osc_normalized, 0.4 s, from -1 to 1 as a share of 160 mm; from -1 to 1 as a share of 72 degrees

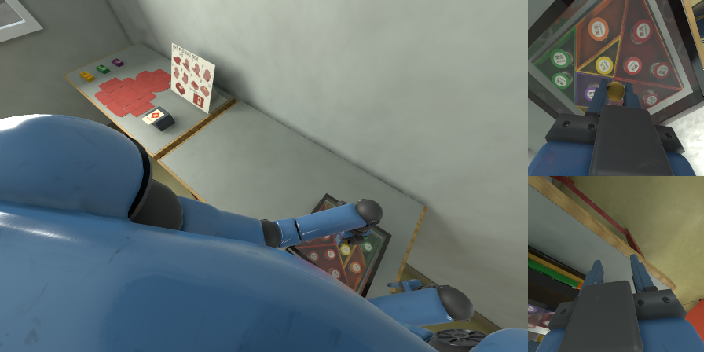R 240 -452 57, 0 0 -100, -83 -56 0, 50. L 330 -211 119, -18 -10 -98, -49 87 0, 31. Base. Camera 91 27 850, 45 20 -87, 41 -91 0

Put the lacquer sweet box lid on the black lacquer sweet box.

[0.000, 0.000, 0.000, 0.000, 0.000, 0.000, -0.07, 0.005, -0.001, -0.173, 0.001, 0.001, -0.007, 0.99, 0.000, 0.000, 0.000]
